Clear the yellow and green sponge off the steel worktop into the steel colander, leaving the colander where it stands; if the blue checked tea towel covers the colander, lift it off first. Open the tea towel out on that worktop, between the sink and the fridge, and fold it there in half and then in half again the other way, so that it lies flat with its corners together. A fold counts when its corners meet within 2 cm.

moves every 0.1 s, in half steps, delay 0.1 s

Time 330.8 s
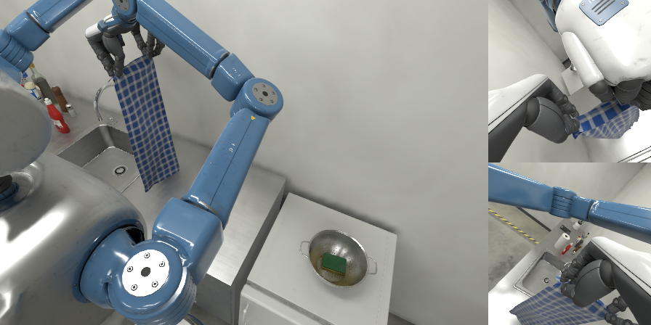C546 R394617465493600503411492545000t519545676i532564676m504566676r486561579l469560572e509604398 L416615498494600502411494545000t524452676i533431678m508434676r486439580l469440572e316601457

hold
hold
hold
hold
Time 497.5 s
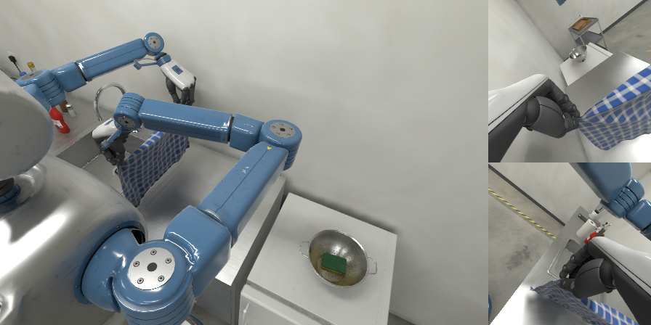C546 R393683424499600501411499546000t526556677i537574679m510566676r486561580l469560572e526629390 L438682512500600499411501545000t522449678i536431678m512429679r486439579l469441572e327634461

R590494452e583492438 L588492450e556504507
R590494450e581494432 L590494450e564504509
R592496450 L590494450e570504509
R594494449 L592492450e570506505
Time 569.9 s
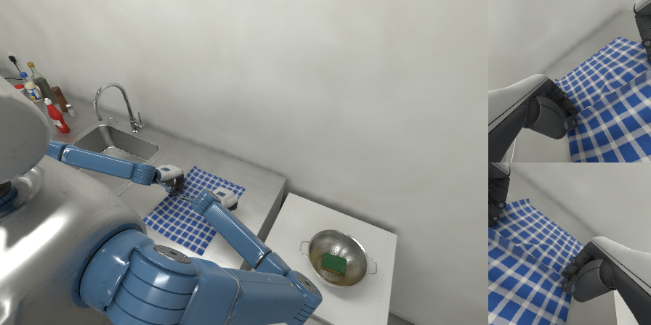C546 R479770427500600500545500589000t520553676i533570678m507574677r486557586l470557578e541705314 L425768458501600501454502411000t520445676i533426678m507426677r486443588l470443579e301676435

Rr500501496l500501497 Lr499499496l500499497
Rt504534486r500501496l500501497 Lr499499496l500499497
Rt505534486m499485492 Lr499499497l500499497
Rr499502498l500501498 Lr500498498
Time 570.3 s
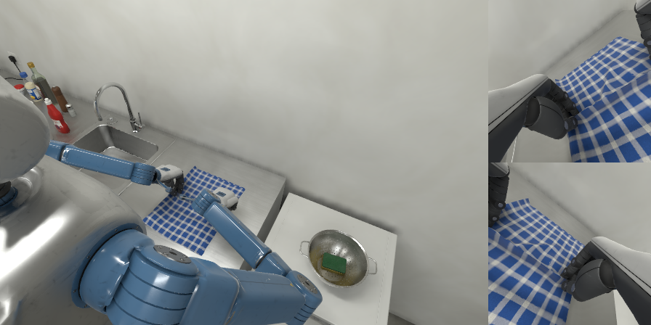C546 R479770427500600500545500589000t521553676i534569678m508574677r486559582l469558574e541705314 L425768458501600501454502411000t521445676i534427678m507426678r486442583l470442575e301676435

R502502496 L498502496r500498498l500499498
R502488496r499502499 L498488496
R502470498 L500470498r499498498
R502458500e511486512 L502456500
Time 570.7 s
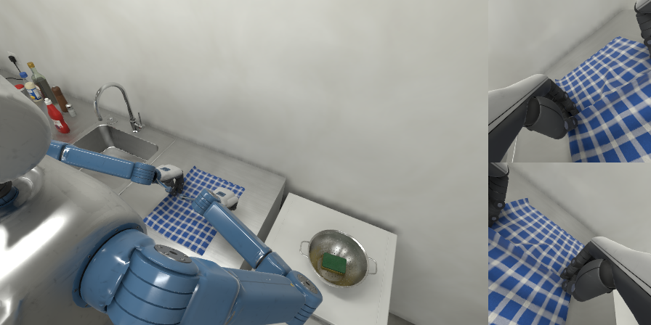C546 R480769427500600500545500589000t519554676i534568677m508572677r485560580l469559572e541705314 L424767458500600501454501411000t521445676i535427678m507427678r486441580l469441572e301675436

R500452498e511484516 L502452500
R500454498 L502456500
R502456502 L502456502e505480514
R504456506 L504456504e505478516
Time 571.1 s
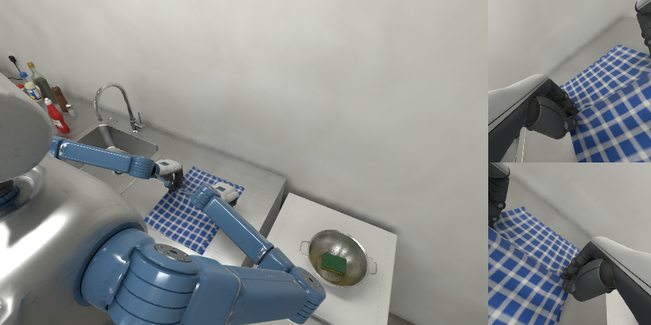C546 R480759427500600500545500589000t519554676i534568677m508572677r485561580l469559572e543702317 L425757458501600501454501411000t521445676i535427678m507427678r485439579l469441572e300671437

R506452510 L508452510
R509446514 L511444516
R509438518 L511438520
R511434522e510476536 L513436521
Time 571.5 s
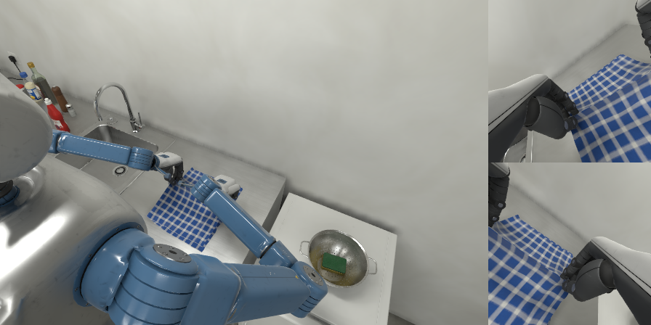C546 R481750429500600500545500589000t519554676i534568677m508572677r485561580l469559572e544700319 L426748461500600501454501411000t521445676i535427678m507427678r485439579l469441572e300668440

R511436523e510474538 L513438523
R513436525e508476538 L515436525
R515438527e506476536 L517438529
R517440529e506474538 L517442531
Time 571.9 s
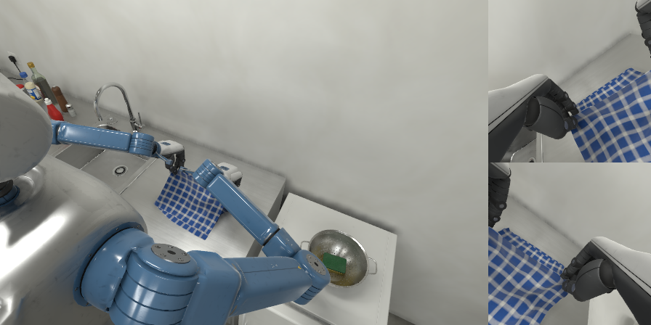C546 R483737435500600500545500589000t519554676i534568677m508572677r485561580l469559572e546695326 L429735466501600501454501411000t521445676i535427678m507427678r485439579l469441572e302663443

R520442535 L520444535
R520448537 L522446537
R522450541 L524450539e527478521
R524452545 L526454545e531476523
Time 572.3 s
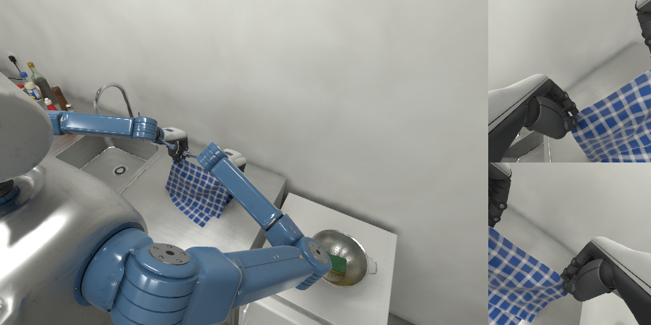C546 R487725443500600500545500589000t519554676i534568677m508572677r485561580l469559572e547690334 L433723474500600501454501411000t521445676i535427678m507427678r485439579l469441572e305658447

R526458547 L526458547
R528460549 L526462549
R526462549 L528464549
R526464549 L528464549
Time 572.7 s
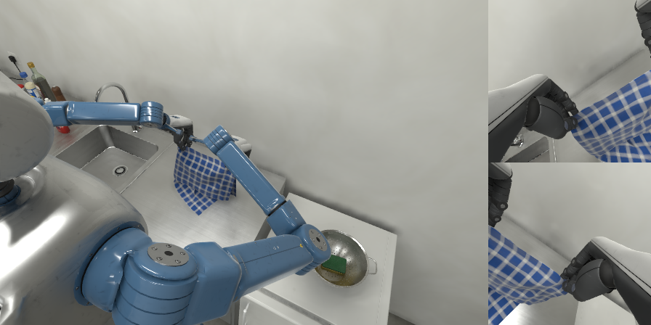C546 R493716454500600499545501589000t519554676i534568677m508572677r485561580l469559572e547685342 L438715485500600500454500411000t521445676i535427678m507427678r485439579l469441572e311654451

R524468541e499476530 L524468543
R519476531e499478524 L519474531
R513484517 L511484516
R504492504 L504492504
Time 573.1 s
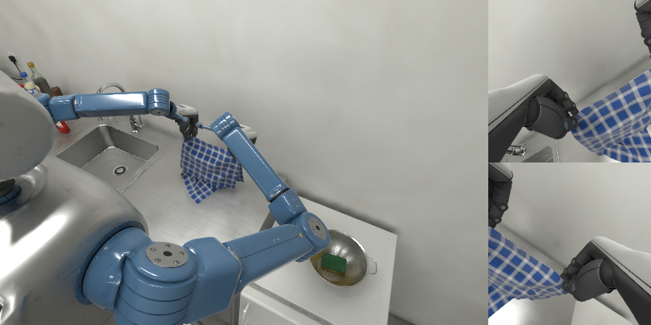C546 R498710464500600499545501589000t519554676i534568677m508572677r485561580l469559572e547680348 L443709495500600500454500411000t521445676i535427678m507427678r485439579l469441572e316651454

hold
hold
hold
hold
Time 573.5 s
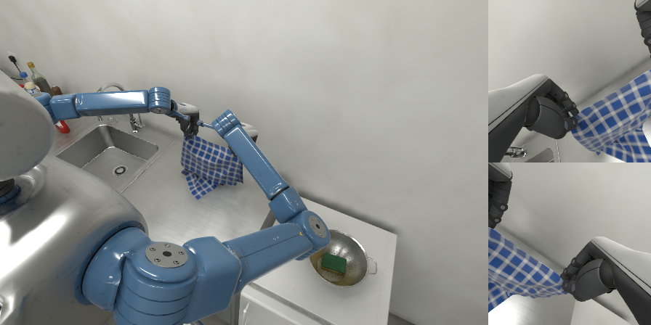C546 R498709464500600500545500589000t519554676i534568677m508572677r485561580l469559572e547679348 L444708495500600501454501411000t521445676i535427678m507427678r485439579l469441572e317651454

hold
hold
R502498496
hold
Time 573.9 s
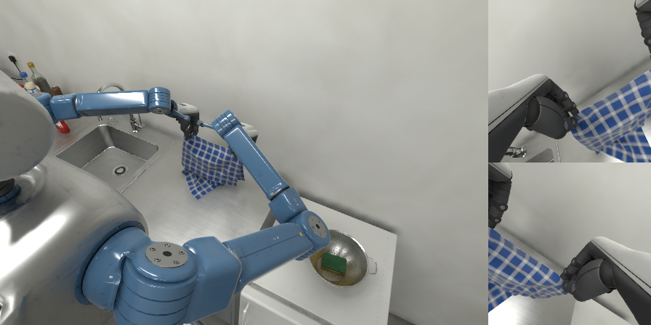C546 R498709465500600500545500589000t519554676i534568677m508572677r485561580l469559572e547679348 L444708496500600501454501411000t521445676i535427678m507427678r485439579l469441572e317651454

hold
hold
R500498498
hold
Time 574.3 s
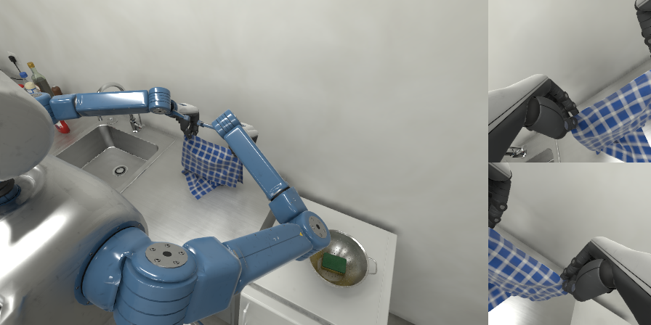C546 R498709464500600500545500589000t519554676i534568677m508572677r485561580l469559572e547679348 L444708495500600501454501411000t521445676i535427678m507427678r485439579l469441572e317651454

hold
hold
hold
hold
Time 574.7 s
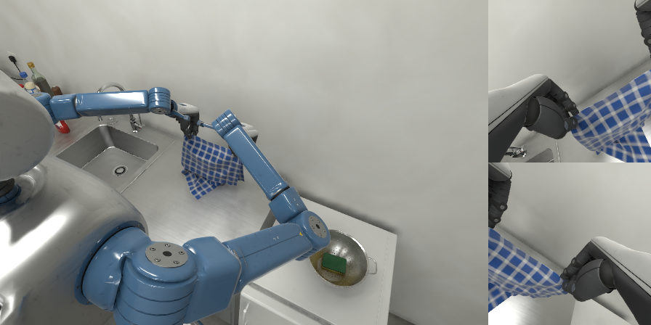C546 R498709465500600500545500589000t519554676i534568677m508572677r485561580l469559572e547679348 L444708495500600501454501411000t521445676i535427678m507427678r485439579l469441572e317651454

hold
hold
hold
hold
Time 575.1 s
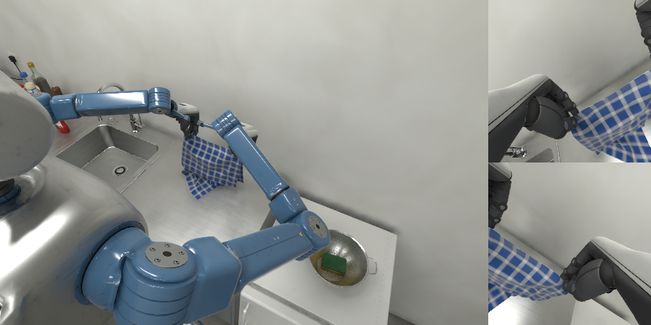C546 R498709465500600500545500589000t519554676i534568677m508572677r485561580l469559572e547679348 L444708495500600501454501411000t521445676i535427678m507427678r485439579l469441572e317651454

hold
hold
hold
hold
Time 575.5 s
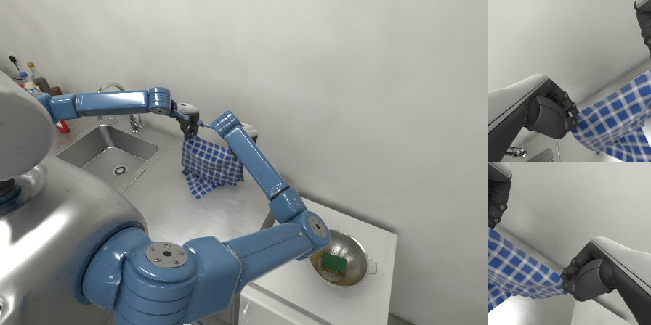C546 R498709465500600500545500589000t519554676i534568677m508572677r485561580l469559572e547679348 L444708495500600501454501411000t521445676i535427678m507427678r485439579l469441572e317651454

hold
hold
R500498500 L506510498
R500498502 L508526502
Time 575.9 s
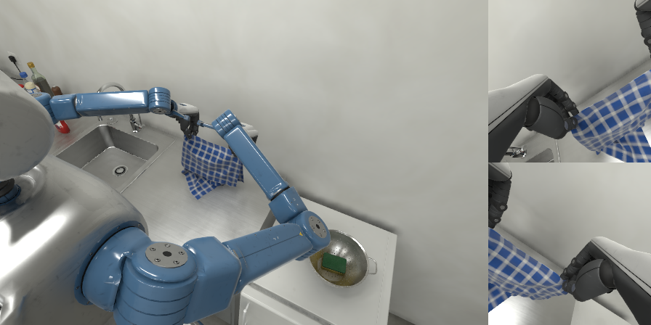C546 R498709465500600500545500589000t519554676i534568677m508572677r485561580l469559572e547679348 L444708495500600501454501411000t521445676i535427678m507427678r485439579l469441572e317651454

R500498506 L512538503
R500498508 L512542505
R500498508 L512544503e522518501
R500496508 L512544503e522516501
